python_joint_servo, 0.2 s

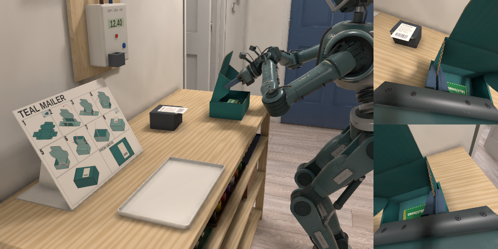R joints 59 33 -69 120 16 -92 75, 527 -106 151, 81 -3 -58, -5 -100 -2, 2. L joints 54 28 -63 118 10 -96 70, 529 94 153, 82 6 -57, 8 -100 2, 2. Torso joints 339. Base. Camera 146 1687 556, 32 -88 -34, -94 -34 0
right.servo_j([1.036, 0.581, -1.205, 2.097, 0.271, -1.602, 1.302])
right.gripper.move(0.002)
left.servo_j([0.938, 0.481, -1.102, 2.066, 0.169, -1.671, 1.223])
left.gripper.move(0.002)
torso.move(0.339)
base.move(0.000, 0.000, 0.000)

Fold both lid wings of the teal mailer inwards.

right.servo_j([0.967, 0.560, -1.289, 2.120, 0.015, -1.617, 1.431])
right.gripper.move(0.000)
left.servo_j([0.878, 0.479, -1.196, 2.094, -0.056, -1.653, 1.360])
left.gripper.move(0.000)
